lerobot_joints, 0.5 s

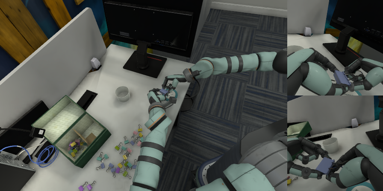R joints 80 2 -68 57 -92 26 -149, 488 292 77, -47 73 -50, 85 52 -4, 0, tips 13 34 103, 14 43 104, 5 37 55. L joints -5 69 -1 127 38 -31 114, 481 305 99, 43 -73 -53, -86 -51 0, 14, tips 13 -20 104, 13 -56 105, 6 -38 53. Torso joints 166. Camera 111 457 676, 55 -10 -83, -33 -94 -11
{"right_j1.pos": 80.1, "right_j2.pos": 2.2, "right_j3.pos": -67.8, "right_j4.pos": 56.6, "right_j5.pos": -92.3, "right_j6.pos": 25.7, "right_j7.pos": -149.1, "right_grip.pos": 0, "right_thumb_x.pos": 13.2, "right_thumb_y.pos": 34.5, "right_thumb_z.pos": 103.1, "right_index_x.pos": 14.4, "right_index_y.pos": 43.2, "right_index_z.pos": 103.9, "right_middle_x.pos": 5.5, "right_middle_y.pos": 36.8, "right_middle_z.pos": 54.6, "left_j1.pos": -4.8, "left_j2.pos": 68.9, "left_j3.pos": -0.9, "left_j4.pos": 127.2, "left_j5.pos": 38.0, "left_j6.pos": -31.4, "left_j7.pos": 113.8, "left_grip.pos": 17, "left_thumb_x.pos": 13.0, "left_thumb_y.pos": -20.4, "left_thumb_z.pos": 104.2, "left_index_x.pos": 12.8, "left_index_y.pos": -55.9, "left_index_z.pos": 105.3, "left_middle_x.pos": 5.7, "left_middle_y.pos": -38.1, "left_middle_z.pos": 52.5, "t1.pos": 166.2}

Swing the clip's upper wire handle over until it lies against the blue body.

{"right_j1.pos": 81.6, "right_j2.pos": 8.3, "right_j3.pos": -66.9, "right_j4.pos": 62.0, "right_j5.pos": -91.6, "right_j6.pos": 28.4, "right_j7.pos": -148.3, "right_grip.pos": 0, "right_thumb_x.pos": 13.8, "right_thumb_y.pos": 39.3, "right_thumb_z.pos": 101.5, "right_index_x.pos": 15.1, "right_index_y.pos": 38.6, "right_index_z.pos": 102.5, "right_middle_x.pos": 5.5, "right_middle_y.pos": 36.5, "right_middle_z.pos": 60.2, "left_j1.pos": -4.9, "left_j2.pos": 68.9, "left_j3.pos": -0.8, "left_j4.pos": 127.1, "left_j5.pos": 38.0, "left_j6.pos": -31.2, "left_j7.pos": 113.7, "left_grip.pos": 0, "left_thumb_x.pos": 14.1, "left_thumb_y.pos": -33.4, "left_thumb_z.pos": 101.3, "left_index_x.pos": 14.5, "left_index_y.pos": -43.1, "left_index_z.pos": 101.5, "left_middle_x.pos": 5.7, "left_middle_y.pos": -38.3, "left_middle_z.pos": 52.2, "t1.pos": 166.2}
